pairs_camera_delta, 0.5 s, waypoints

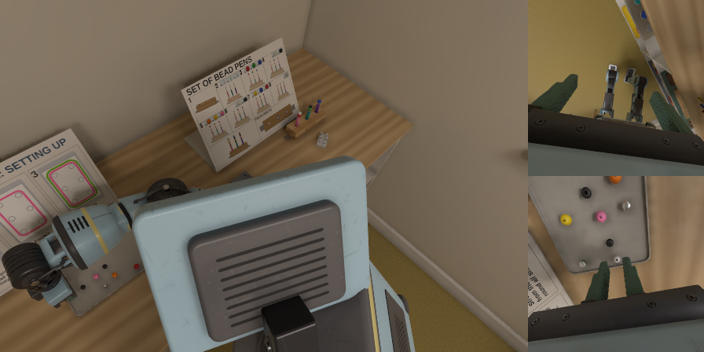R -500 295 854, -9 54 83, 69 64 -35, 21. L -183 427 538, -8 54 83, 5 -83 55, 110. Base. Camera 1741, 8 -55 -83

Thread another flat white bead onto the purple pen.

R: position x=-4 y=+18 z=+24 rotation rx=-0.1 ry=-0.1 rz=+0.0 | L: position x=+0 y=+0 z=+0 | base forward=+0 left=+0 turn_left=+0.0
